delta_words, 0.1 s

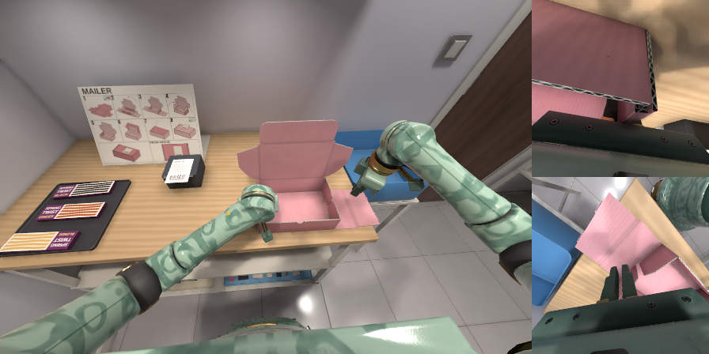R 276 443 335, -10 99 11, -53 4 -85, 7. L -25 518 332, -3 84 54, -100 0 -6, 9. Base. Head -5 49. Camera 544, 0 75 66, 100 0 0

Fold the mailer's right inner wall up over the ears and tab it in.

R right 19 down 4 away 2 cw 10 tipleft 1 close 2 L left 3 down 9 away 2 tipaway 0 close 1 B500500500
